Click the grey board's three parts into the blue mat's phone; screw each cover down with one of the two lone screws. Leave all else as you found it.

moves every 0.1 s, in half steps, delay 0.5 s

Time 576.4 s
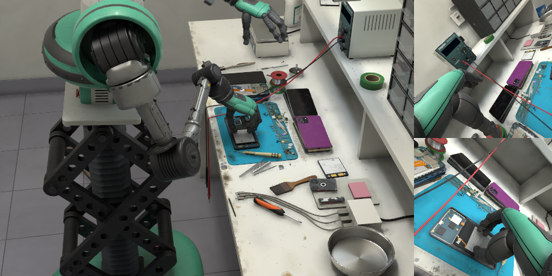C536 R523777648500600501598500518025t515525624i524565625m507564625r490540566l479539559e481737559 L541731695527595485416531545096t515512623i521394624m504394625r487393622l472396602e446646747

R500520498t500498501i501502501
Ri501503501m500502501
Rt500498501
Rt500497501i501504501m500502501
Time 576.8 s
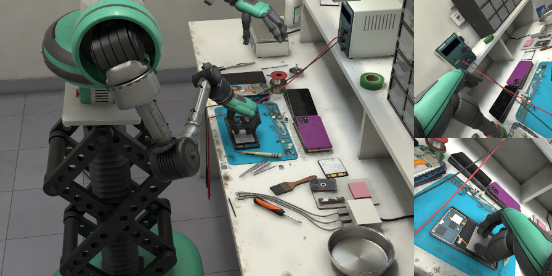C536 R523779648500600501598499518017t515530624i523563625m506562625r490540565l479539559e481738559 L541731695527595485416531545096t515512623i521394624m504394625r487393622l472396602e446646747

hold
hold
R498522496i500504501m500502501
R498526496t500496502i500504502
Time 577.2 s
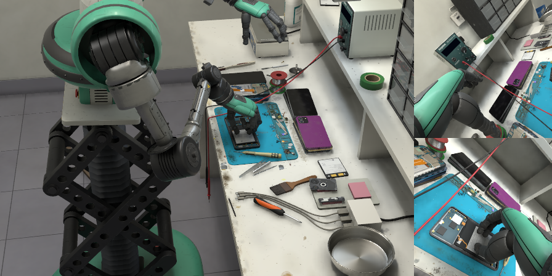C536 R523779648501600501598499518018t515530624i524563625m506564625r490540566l479539560e481737559 L540731695527595485416531545096t515512623i521394624m504394625r487393622l472396602e446646747

Rm500503502
hold
Rt501495501m500502501
hold
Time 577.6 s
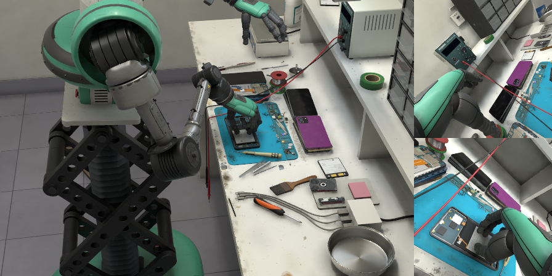C536 R524779648501600501598499518019t515530624i524564625m506564625r490540566l479539560e481737559 L540731695527595485416531545096t515512623i521394624m504394625r487393622l472396602e446646747

Rt501494501
hold
Rt501494501i501505501
R498522494
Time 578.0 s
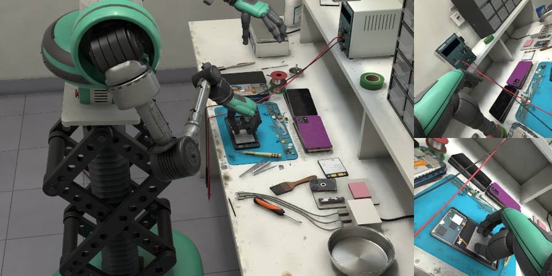C536 R523778649501600501598499518019t514531625i523564626m506565626r490540566l479539560e481737559 L540731695527595485416531545096t515512623i521394624m504394625r487393622l472396602e446646747

R498510496
R498490496t501493501i501505501m501503500
R498466496
R500446498t500501500i500500499m500500499
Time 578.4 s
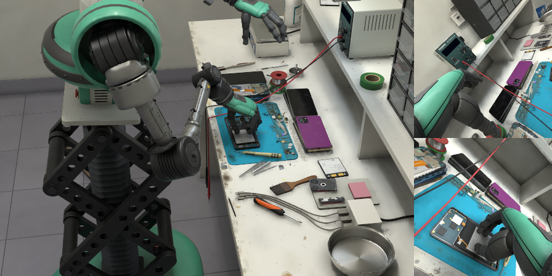C536 R524778649501600501598499518019t514530624i523564626m506565626r490540566l479539560e481737559 L540731695527595485416531545096t515512623i521394624m504394625r487393622l472396602e446646747

R498446500t500504499i499497499m499498500
R498460500t500505499
R500480500i500498500m500498500
Ri500499500
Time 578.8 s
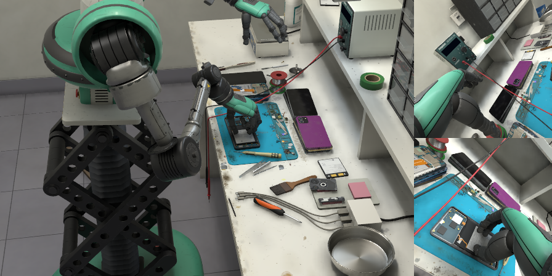C536 R523777648500600500598500518028t515525625i524568626m507567626r490540566l479539560e482737559 L541731695526595485416531545096t515512623i521394624m504394625r487393622l472396602e446646747

hold
hold
Ri500501500
Rt499493502i499509502m499494495
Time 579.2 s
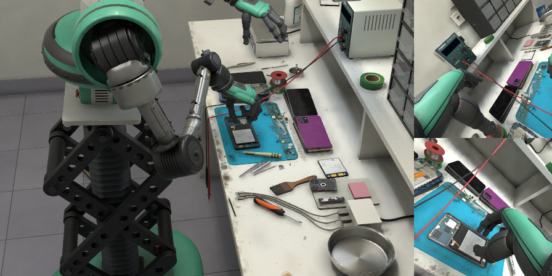C536 R523767648500600500598500518023t516528624i524566626m506565626r490540566l479539560e483737560 L541731695527595485416531545096t515512623i521394624m504394625r487393622l472396602e446646747

Rt499479502i498521502m499482480
Rt500470501i495530500m499479463
Rt501469498i496530497m499487459
Ri493521496m500495473
Rt500487497m501500486
Rm501500494
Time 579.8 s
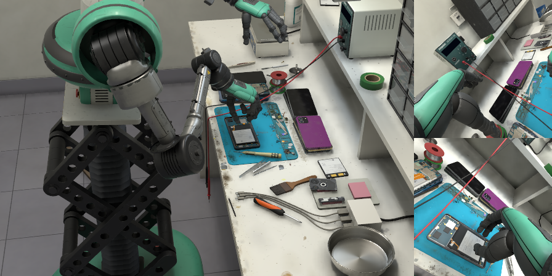C536 R523767648500600500598500518026t515525625i523570627m506561622r490540566l479539560e483737561 L541731695527595485416531545096t515512623i521394624m504394625r487393622l472396602e446646747

hold
R500498500t500502500i499495501
R500482500t500508501i500488501
R502460498t500514501i500484497e516492503
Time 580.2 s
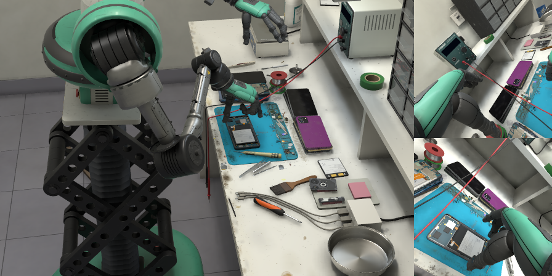C536 R523767648500600500598500518066t516492624i517604625m505543579r490540566l479539560e483737561 L541731695527595485416531545096t515512623i521394624m504394625r487393622l472396602e446646747

R513450485500492496500t500513499i500487494
R528452465500482492500t500512493i500488486
R543464446501468484500t500512485i500491487
R551480432499454476500t500511484i500496492
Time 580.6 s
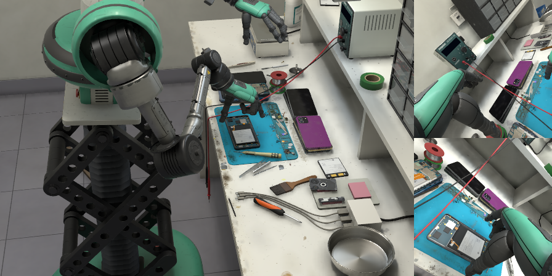C536 R523767648500600500598500518068t515490623i515602625m506543575r490540566l479539560e483737561 L541731695527595485416531545096t515512623i521394624m504394625r487393622l472396602e446646747

R558490423499448472500t499505491i500498495
R562494417499446472500t499502498i500499500
R564498415499446472500t500503500i501496499m500500498r500500498l500500498e490410371
R566504415499448476500t500501500i500499500m500501500r500500499l500500499e491402389
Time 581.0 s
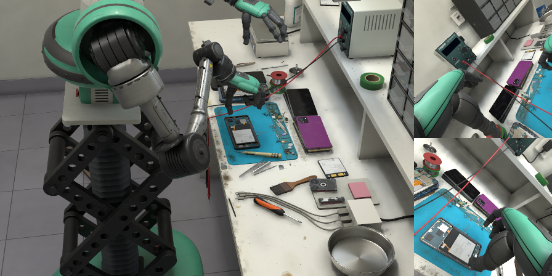C536 R528757643505600501596495527041t516507621i515582615m506543575r490540566l479539560e487732552 L541731696527595485416531545096t515512623i521394624m504394625r487393622l472396602e446646747

R562510423496454490500t501503499i501497499m500500499e504404422
R557514431494460506500t501505498i501496498m500500497r500500497l501501498e524410455
R557514437491464516500t501506498i501494498
R557516439489468518500t500498499i499503500m500500501r500500501l500500501
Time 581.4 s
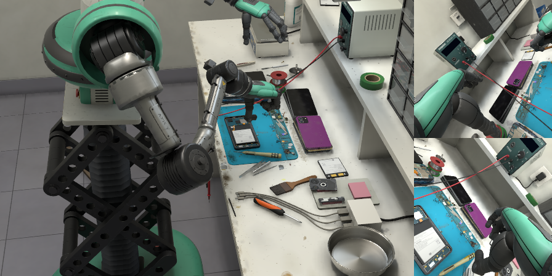C536 R541755627524597505576478561031t515514609i516578609m506543574r490540566l479539560e487718524 L541731695527595485416531545096t515512623i521394624m504394625r487393622l472396602e446646747

R555518442489468516500m500500503r500500502l500500502
R551522444489466516500i499505500e529494519
R553526440485458519500r500500501l500500501
R555532438485452521500r500500501
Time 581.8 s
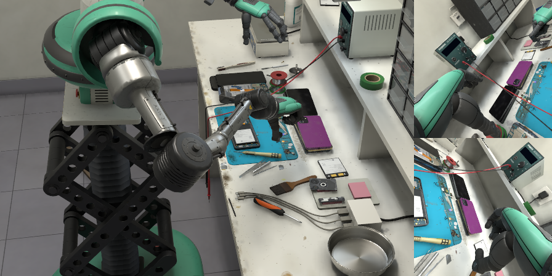C536 R553757611525596510551478583025t516519608i517574608m506544572r490540564l479540558e490699512 L541731695527595485416531545096t515512623i521394624m504394625r487393622l472396602e446646747

R548536450489460518500
R534542464494474510500
R519538477498486504500
R506530490498494500500
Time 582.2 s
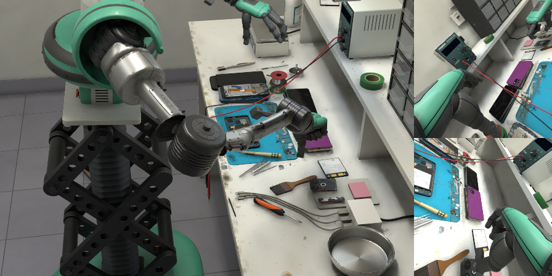C536 R565762598512599506530491595029t516516607i516578608m506544574r490540565l478540559e497696516 L541731695527595485416531545096t515512623i521394624m504394625r487393622l472396602e446646747

R500518498
R498508498
R498502500500500500500
hold
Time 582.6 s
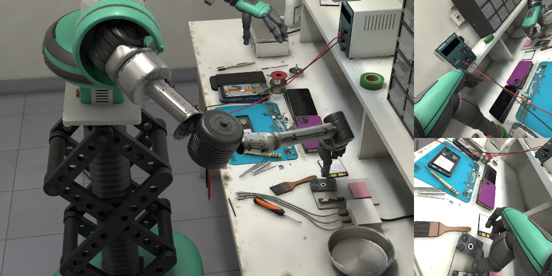C536 R573771588500600501505499600030t516516607i516578607m506544574r490540566l478539560e505700526 L541731695526595485416531545096t515512623i521394624m504394625r487393622l472396602e446646747

R500500500
R500506500
R502516502
R502528504
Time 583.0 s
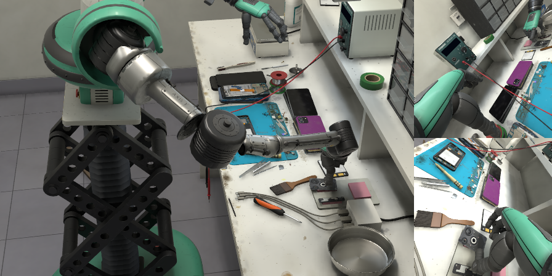C536 R574774587500600500504500600030t516516607i516578607m506544574r490540566l478539560e505701527 L541731695527595485416531545096t515512623i521394624m504394625r487393622l472396602e446646747

R502536504
R500534502
R500528502
R500518500
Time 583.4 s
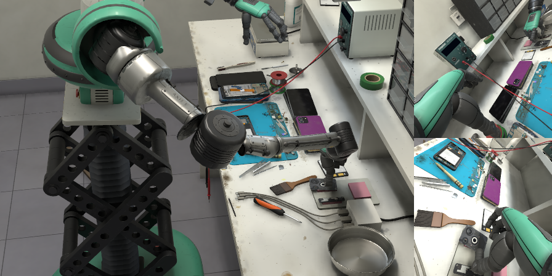C536 R574776587500600500504500600030t516516607i516578607m506544574r490540566l478539560e505702528 L541731695527595485416531545096t515512623i521394624m504394625r487393622l472396602e446646747

R500510500
hold
hold
Rt500501499i500498500
